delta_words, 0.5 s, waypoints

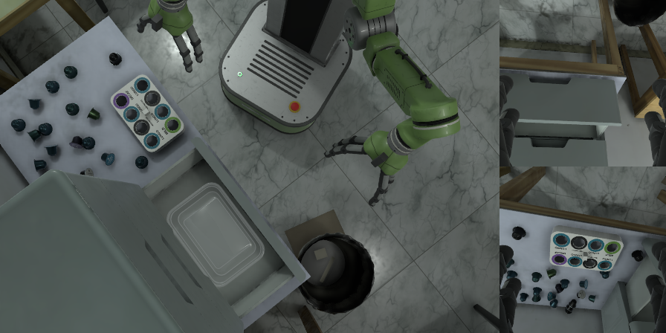R -185 1013 373, -19 95 -23, 77 0 -64, 126, tips 18 -74 147, 18 74 147, -18 74 147, -18 -74 147. L 245 1022 69, -39 85 -35, 67 0 -75, 126, tips 18 74 147, 18 -74 147, -18 -74 147, -18 74 147. Base. Camera 1230, 0 100 8, 100 0 0

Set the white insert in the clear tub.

R right 1 away 1t500500500i500500500m500500500r500500500 L right 0 tipaway 0 B559561416
